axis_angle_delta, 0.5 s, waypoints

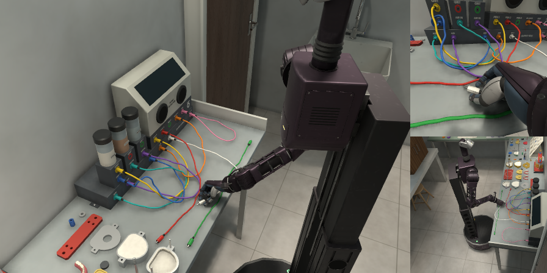R 353 -85 12, 47 39 -79, 63 -77 0, 10, tips 13 23 105, 13 55 105, 5 36 62, -8 33 55, -18 32 50. Base. Camera 278 785 1012, 6 -78 -62, -100 -8 0

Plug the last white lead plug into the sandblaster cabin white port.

position: -0.1 0.0 -0.4; rotation: -0.47 0.49 0.74 0.1; gripper: 0.3; thumb: -0.1 0.5 0.0; index: 0.0 -0.4 0.0; middle: 0.0 0.0 0.0; ring: 0.0 0.0 -0.1; little: 0.0 0.0 0.0
base: 0.0 0.0 0.0
